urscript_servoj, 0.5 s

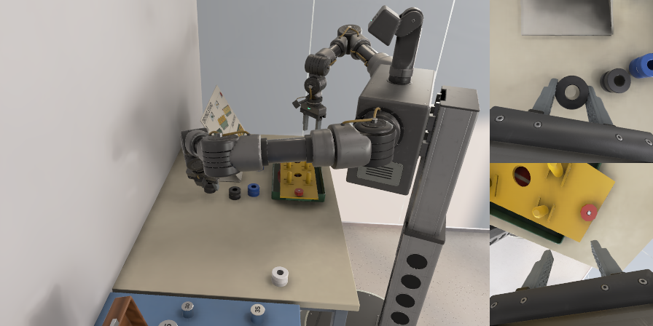R joints 111 53 -118 136 -73 2 110, 381 -330 131, 0 0 -100, 86 -50 0, 62. L joints 85 29 -102 76 -50 16 -123, 620 141 55, 6 -50 -86, -99 -10 -1, 44. Torso joints 769. Base. Camera -10 1181 838, 37 -79 -49, -90 -43 0
servoj([1.9436, 0.9186, -2.0607, 2.3689, -1.2775, 0.0269, 1.9264]) # right
rq_move(111) # right
servoj([1.4788, 0.5048, -1.7800, 1.3317, -0.8645, 0.2806, -2.1511]) # left
rq_move(153) # left
set_torso([0.769])
set_base([0.000, 0.000, 0.0000])

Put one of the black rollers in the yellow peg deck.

servoj([1.5407, 0.5594, -1.7662, 1.3834, -0.9164, 0.3160, -2.1417]) # left
rq_move(176) # left
set_base([0.000, 0.000, -0.0001])
